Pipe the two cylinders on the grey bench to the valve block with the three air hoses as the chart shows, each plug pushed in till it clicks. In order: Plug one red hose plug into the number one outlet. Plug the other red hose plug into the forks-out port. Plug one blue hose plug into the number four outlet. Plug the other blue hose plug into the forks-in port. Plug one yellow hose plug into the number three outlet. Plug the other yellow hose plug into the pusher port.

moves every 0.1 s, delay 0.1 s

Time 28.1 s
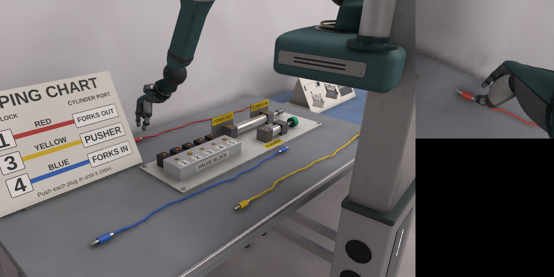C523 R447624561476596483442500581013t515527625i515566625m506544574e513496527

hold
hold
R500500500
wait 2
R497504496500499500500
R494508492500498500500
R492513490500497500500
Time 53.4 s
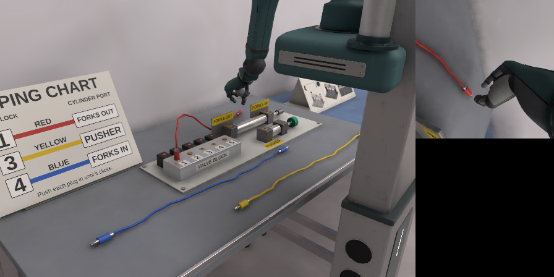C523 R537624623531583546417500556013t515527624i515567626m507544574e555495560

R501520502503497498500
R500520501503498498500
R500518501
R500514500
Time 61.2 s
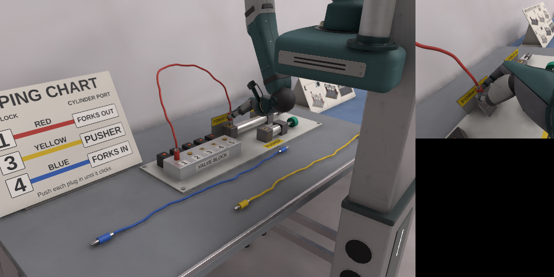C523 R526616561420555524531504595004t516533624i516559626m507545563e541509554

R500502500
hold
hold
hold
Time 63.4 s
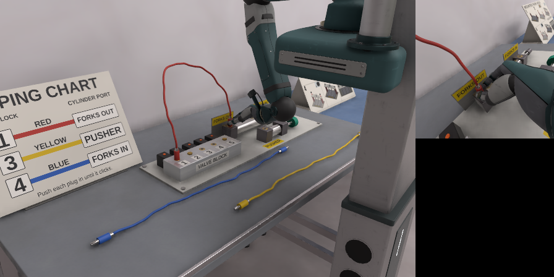C523 R526621561420554524531504595002t518535624i517559626m507545563e541515553

R500505498
R500503499
R500501499
R500500500
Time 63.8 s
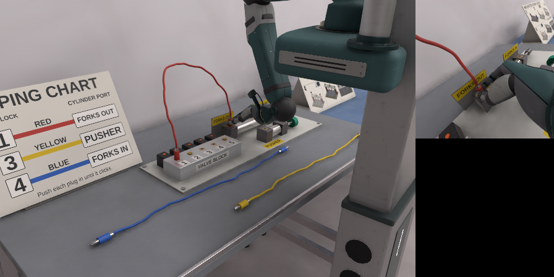C523 R526621561420555524531504595002t517535624i517559626m507545563e541514553

R500499500
R500498500
R500498500
hold
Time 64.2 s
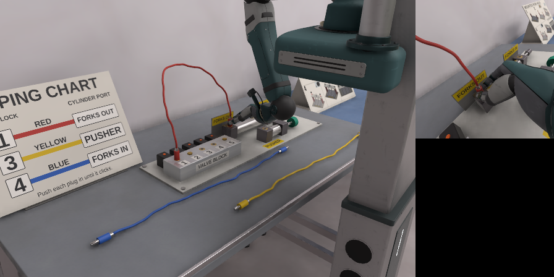C523 R526620561420555524531504595002t516535624i516558626m507545563e541513554

hold
R500499500t502519493i503480492
Rt501500500i500499500
Rt500498500i500502500
Rt500496500i500504500
Rt500494499i500507499m500500502
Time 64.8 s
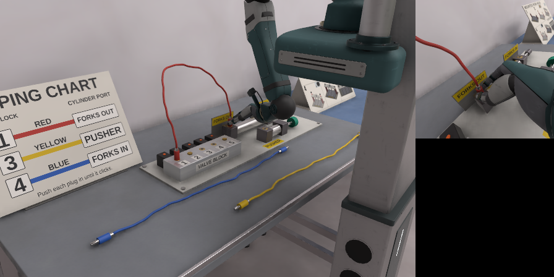C523 R526620561420555524531504595006t515532624i516561626m507545563e541513554

Rt500493500i500507499m500501504
Rt500496501i500504500m500499505
Rt500499501m499498507
Rm499498507
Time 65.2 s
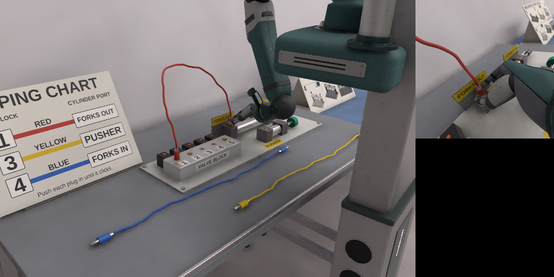C523 R526620561420555524531504595015t515526624i516567625m507545567e541513554

Rm500499504
Rm500500502
Rm500500502
hold
R503498499500501500500
R509495497500502500500
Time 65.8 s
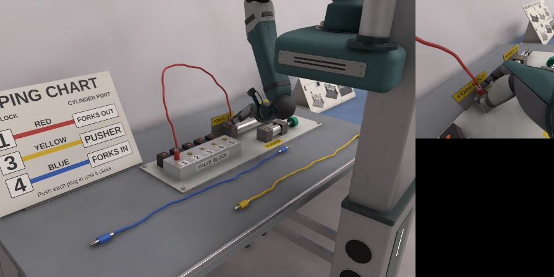C523 R526620561420555524531504595013t515527625i516567626m506543574e541513554

R514490495500503500500
R518486494500504500500
R517483494500504500500
R514483495500503500500
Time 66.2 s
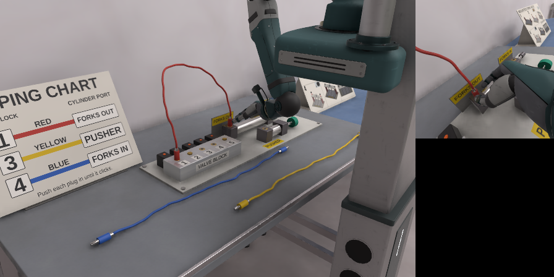C523 R532616559421555527536504593013t515527625i516567626m506543574e545510556

R510488496500502500500
R505494498
hold
hold
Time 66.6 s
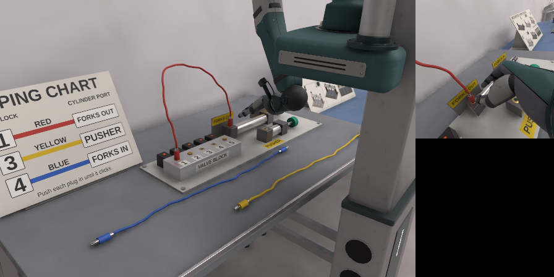C523 R536611558422556529538504592013t515527625i516567626m506543574e546508557

hold
B496500496
B485500484
B469501466
R503499499 B455502450
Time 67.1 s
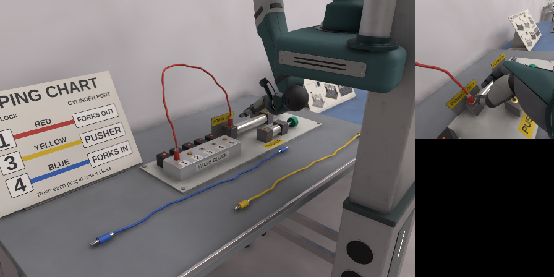C523 R543612557424556533542504591013t515527625i516567626m506543574e555508555

B445503439
B441503436
B443503438
B450503446
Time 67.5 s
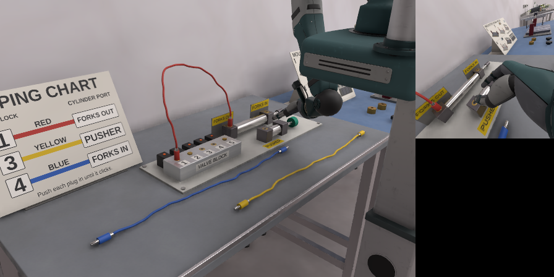C523 R576611548430555546557504582013t515527625i516567626m506543574e586508545

R500500501500500500500 B462502458
B478501477
R498501501 B489500499
B485500519
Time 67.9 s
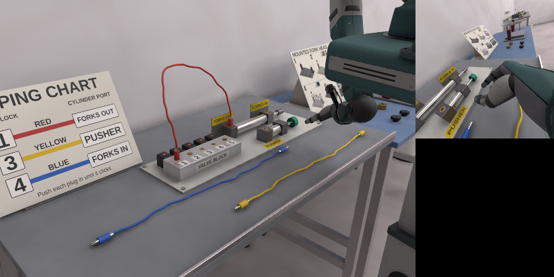C523 R591611542434555552564504577013t515527625i516567626m506543574e600508537

B471499537
R501498497 B457498553
B449497562
B447497563
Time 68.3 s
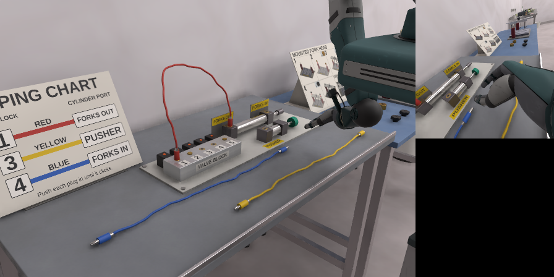C523 R586611527429555543554504584013t515527625i516567626m506543574e596508521

R499501501500500500500 B452498556
B464499543
R500500501 B479500526
hold
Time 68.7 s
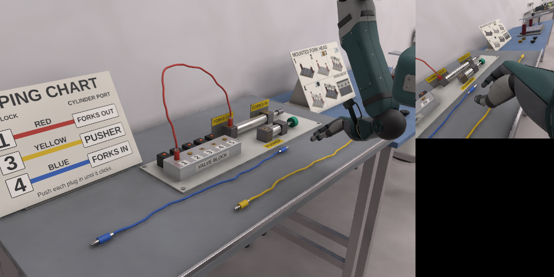C523 R585611505423555532541504591013t515527625i516567626m506543574e595509504

hold
R499501502
hold
hold
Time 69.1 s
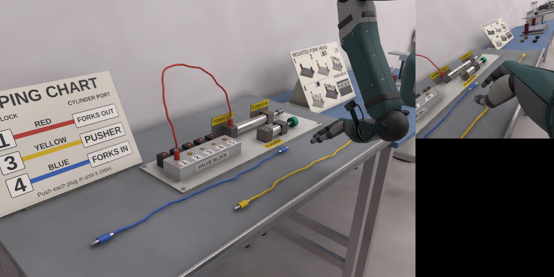C523 R584612506423555532541504591013t515527625i516567626m506543574e595509504

hold
hold
R492500496500497500500
R482500490500493499500
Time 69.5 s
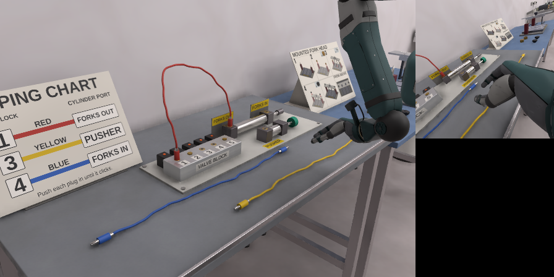C523 R583611505423555531540504592013t515527625i516567626m506543574e594509504

R471500484500489499500
R463501480500486498500
R457502477500484498500
R453502475500483498500
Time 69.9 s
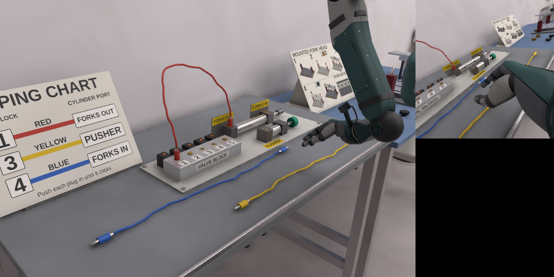C523 R571612499420557519525504597013t515527625i516567626m506543574e581507496

R452503474500483498500
R451504474500483498500
R451504473500483498500
R451504473500484498500
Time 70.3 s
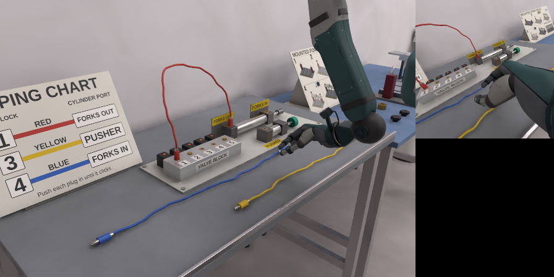C523 R552614488419559499501503600013t515527625i516567626m506543574e566504483

R452504473500485498500
R452505473501485498500
R452505473501486498500
R451505473501487498500
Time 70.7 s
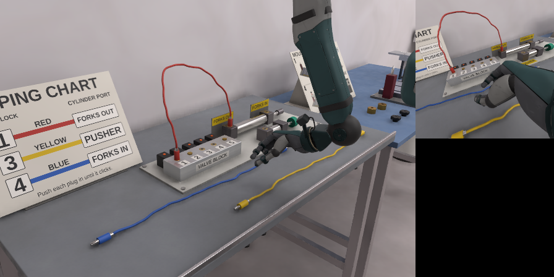C523 R532616476423562483480502598013t515527625i516567626m506543574e557501470

R451505474500488498500
R452506473501488498500
R452506473501489499500
R452507473501489498500
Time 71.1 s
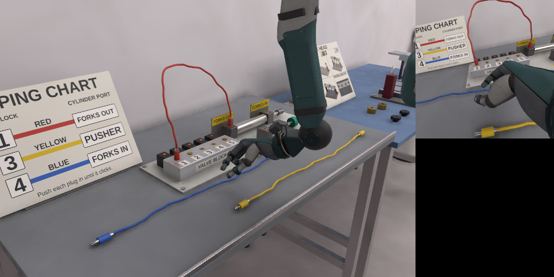C523 R513618465429564470463502593013t515527625i516567626m506543574e551500458

R452507473501490498500
R453506473501490498500
R453506473501491499500
R453506473501491499500
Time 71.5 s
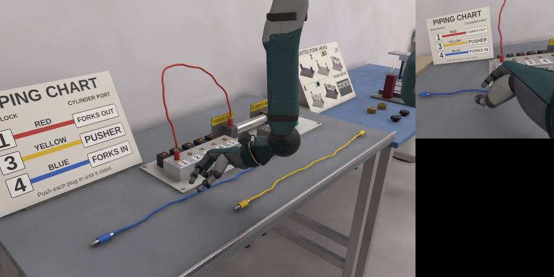C523 R490622452436566461449501586013t515527625i516567626m506543574e548501447

R453506473501492498500
R453506474501492498500
R455506476502493499500
R458506478502494499500
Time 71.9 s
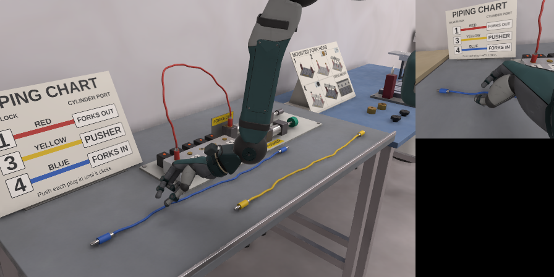C523 R473624442441568455441501580013t515527625i516567626m506543574e546506439

R465504481501495499500
R470503484501496499500
R477502487501497500500
R483502491501498500500
